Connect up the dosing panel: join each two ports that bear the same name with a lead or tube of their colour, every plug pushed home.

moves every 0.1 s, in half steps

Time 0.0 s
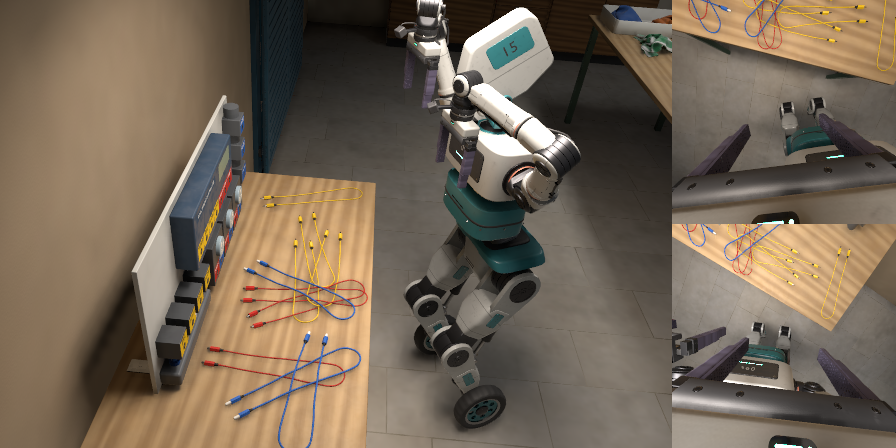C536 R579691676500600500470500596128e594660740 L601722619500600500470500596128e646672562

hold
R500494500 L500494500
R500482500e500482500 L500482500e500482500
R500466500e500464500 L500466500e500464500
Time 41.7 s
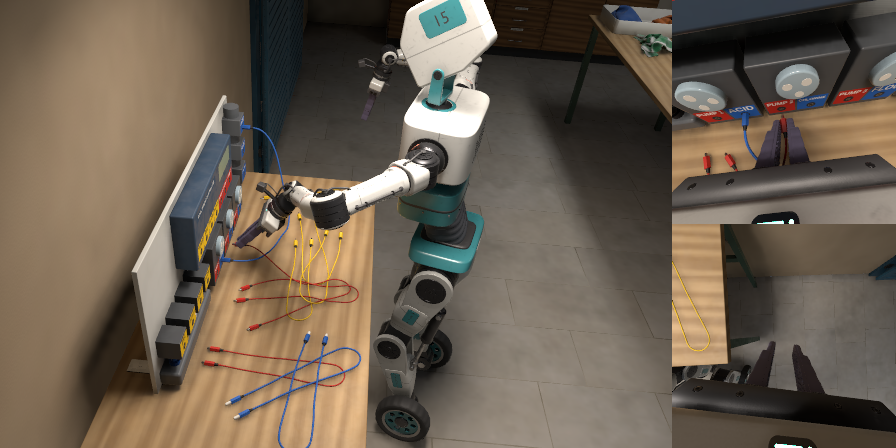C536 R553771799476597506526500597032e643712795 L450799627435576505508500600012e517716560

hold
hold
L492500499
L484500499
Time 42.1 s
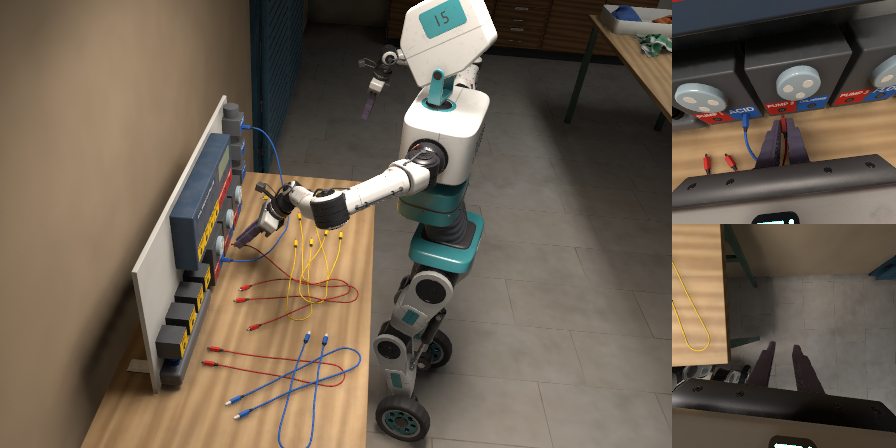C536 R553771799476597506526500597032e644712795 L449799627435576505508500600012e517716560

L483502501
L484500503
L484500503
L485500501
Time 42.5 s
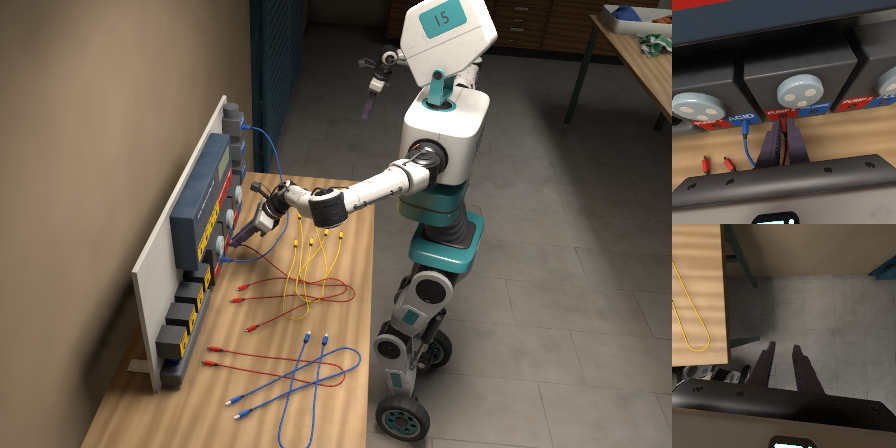C536 R553771799476597506526500597032e643712795 L446799628435576505508500600012e516716561

L487500500
hold
hold
hold
L487500500
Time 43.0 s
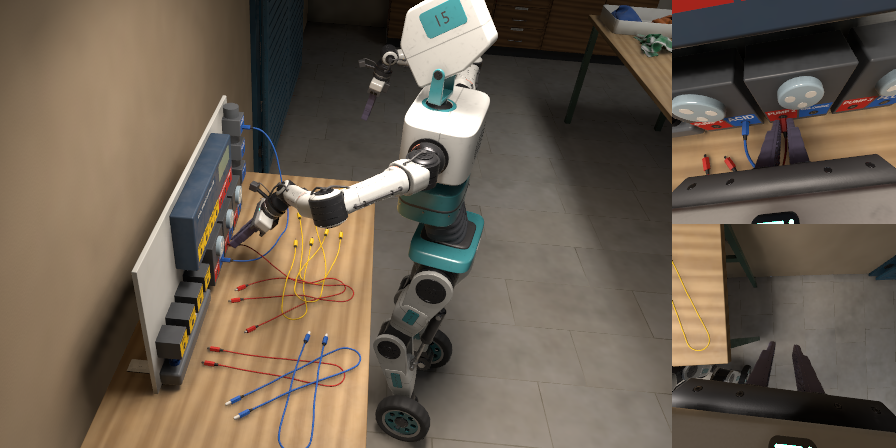C536 R553771799476597506526500597032e644712795 L445799628436577505508500600012e515716562

L484498499501500504500
L475496498499500508500
L469494498499500510500
L469492498501500511500
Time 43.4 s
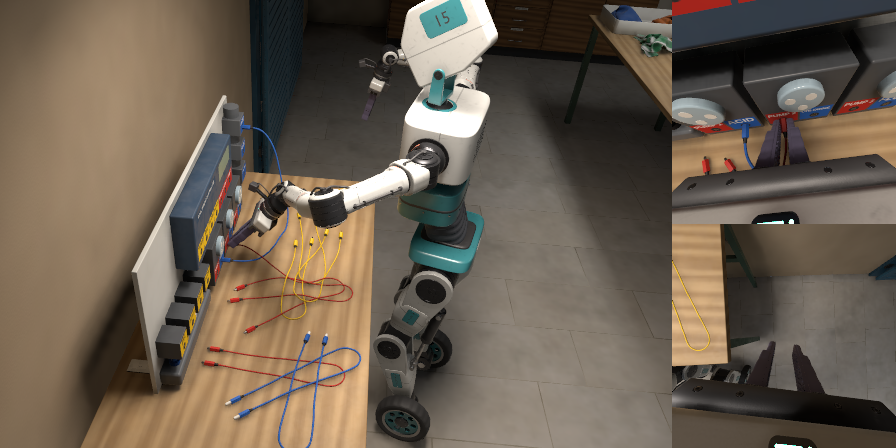C536 R553771799476597506526500597032e644712795 L444799628435576505508501600012e515716562

L475492498
L482494498500498506500
L487496500501498503500
L494498500500498500500
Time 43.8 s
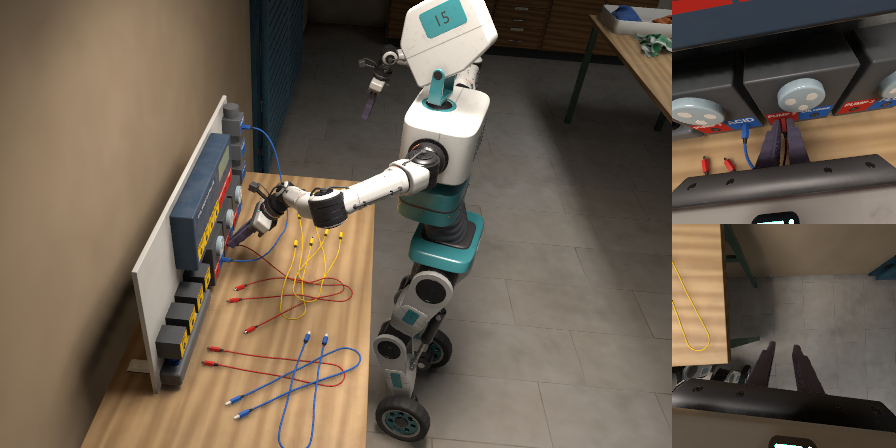C536 R553771799476597506526500597032e644712795 L444799628435576505508500600012e515716562

L500498500501498498500
hold
L500500500500500500500
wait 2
L500498500500500500520
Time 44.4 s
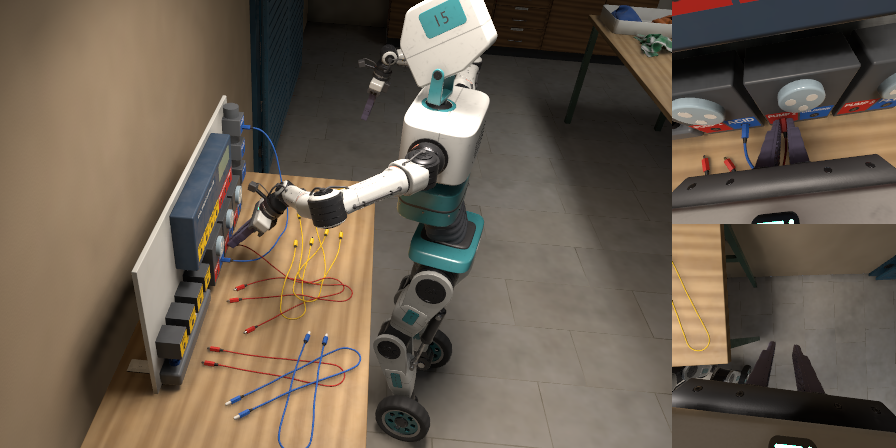C536 R553771799476597506526500597032e643712795 L444799628435576505508500600012e515716562

L499498502
L501496503
L506496500
L518492497
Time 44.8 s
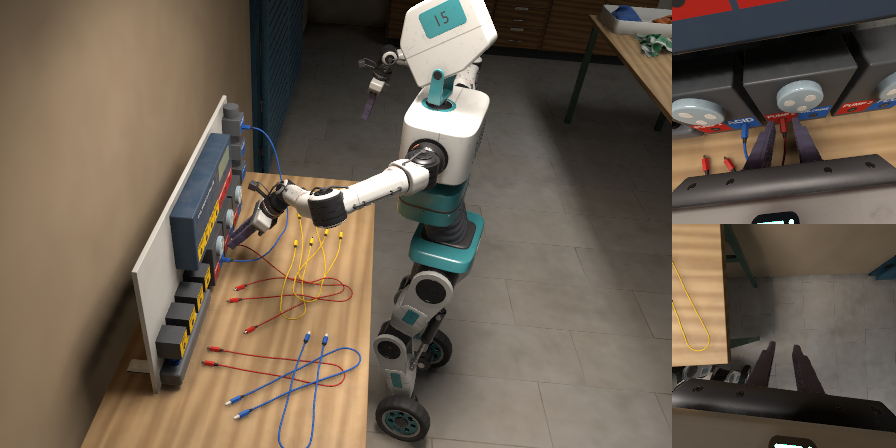C536 R553771799476597506526500597032e644712795 L444799628435576505508500600032e515716562

L531486496
L549476493
L560470484500498500500e526486466
L559468461500490500500
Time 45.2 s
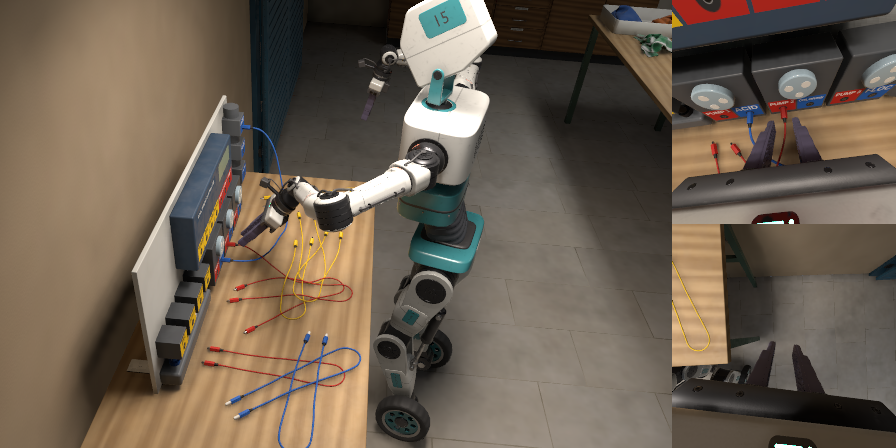C536 R553771799476597506526500597032e644712795 L452795627435576505508500600032e520714556

L551472435500480500500
L538480405500470500500
L528490383500462500500
L525500373499458497500
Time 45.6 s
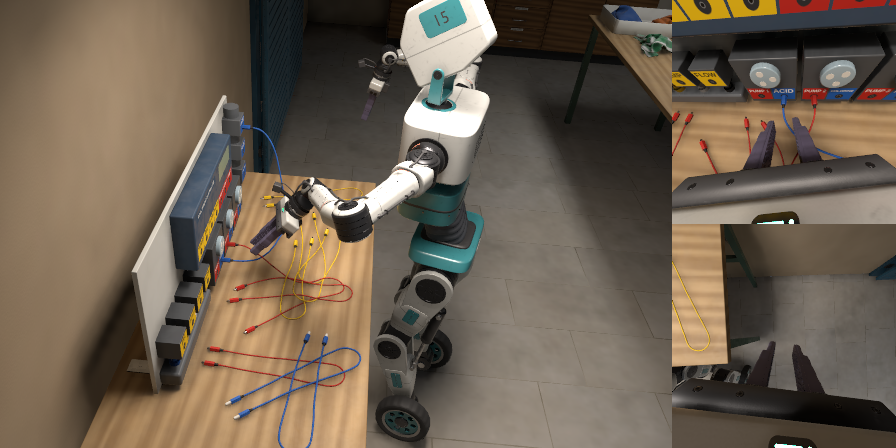C536 R553771799476597506526500597032e644712795 L464789606435576491486499599032e532714545

L524508371499458497500
L524516371500458500500
L523522373500458500500
L521530379500460500500
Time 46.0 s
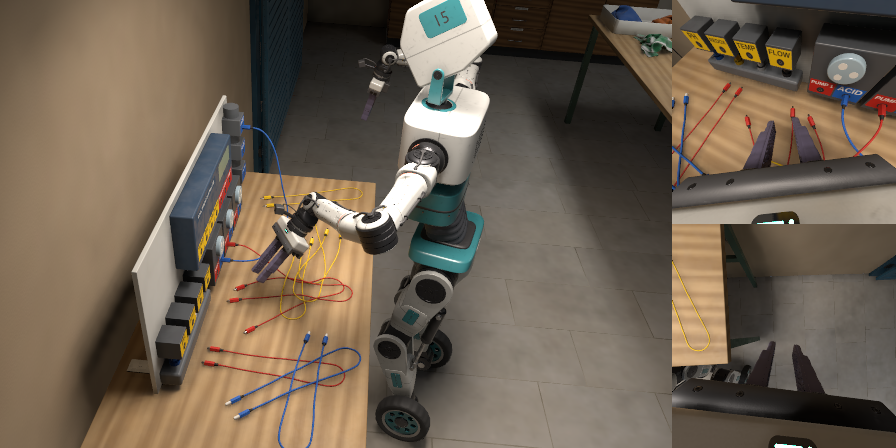C536 R553771799476597506526500597032e644712795 L469792578442576472455499589032e546715537

L518538388500462500500
L509538408498470499500
L499536432498480499500
L489532456500490500500
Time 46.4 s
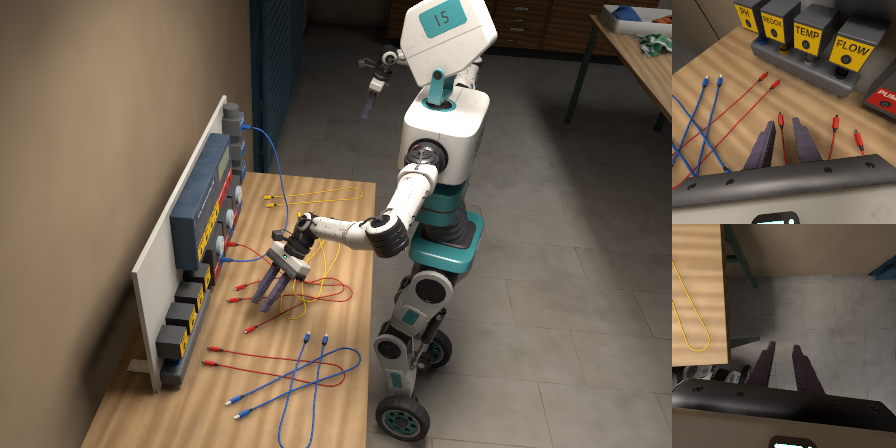C536 R553771799476597506526500597032e644712795 L471800557450576459436500577032e550715535

L483526475
L485518487
L492510493
L497504497
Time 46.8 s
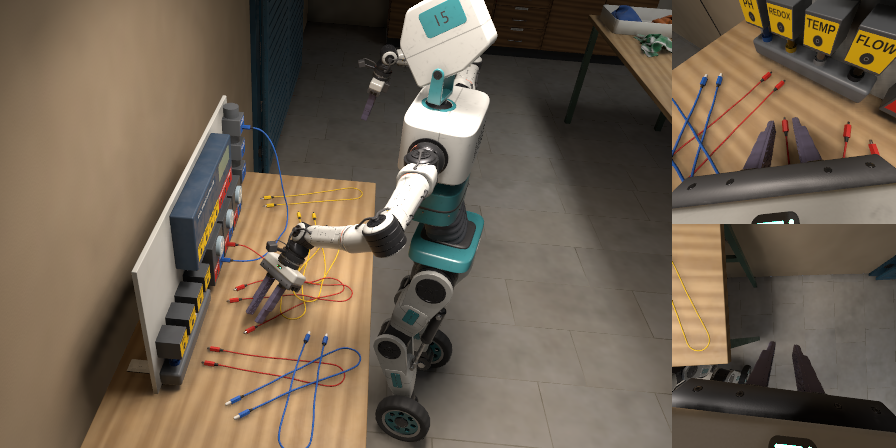C536 R553771799476597506526500597032e644712795 L469805553450576458435499576032e549715536

hold
hold
L494510498500502500500
L491522495500506500500
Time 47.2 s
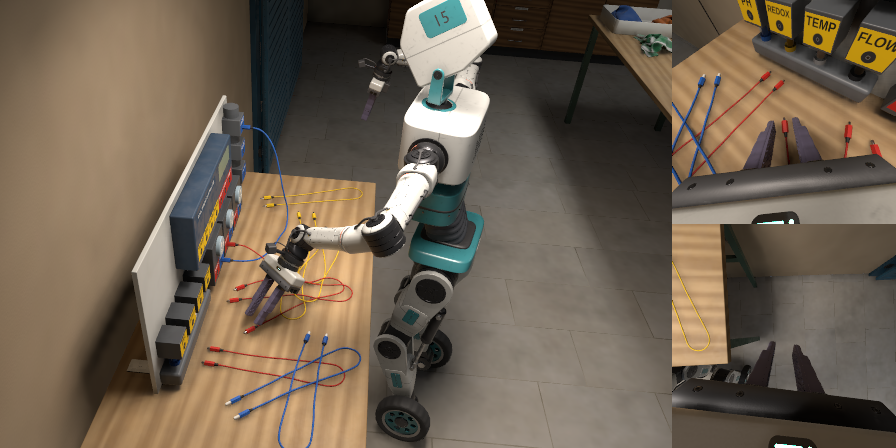C536 R553771799476597506526500597032e644712795 L468805553450576459436499577032e548715536

L492532493500506500500
L493536496500504500500
L494528498
L498516499
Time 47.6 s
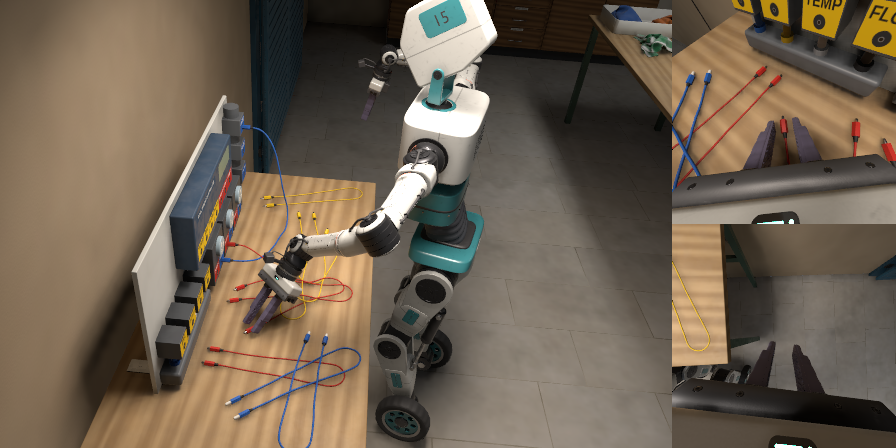C536 R553771799476597506526500597032e644712795 L466813552449576460438500579032e545716537

L500506500
hold
hold
L500500500501502498468
hold
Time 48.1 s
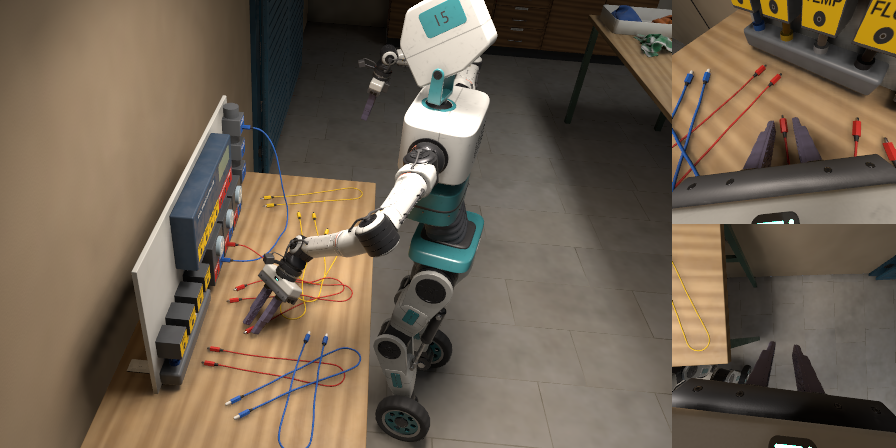C536 R553771799476597506526500597032e644712795 L466813552449577461439500579032e545716537

L501500498500500500500
hold
hold
hold
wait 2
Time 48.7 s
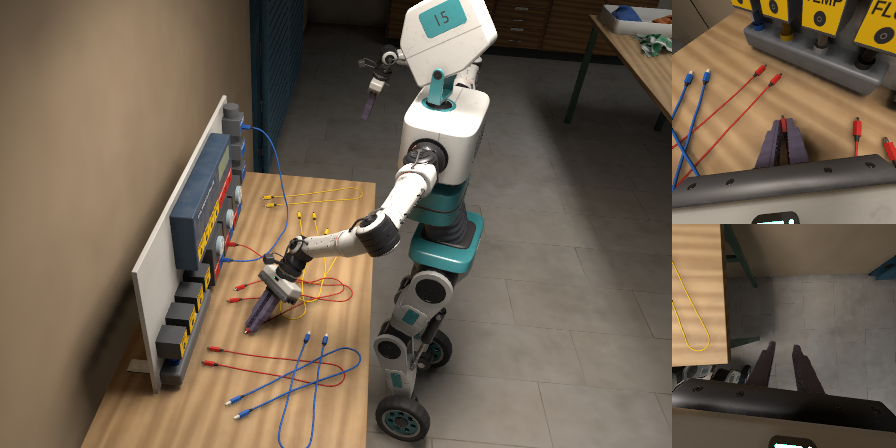C536 R553771799476597506526500597032e644712795 L466813552449577461439500579012e545716537

L501490503
L503478505
L504462512500502500500
L505446523500506500500
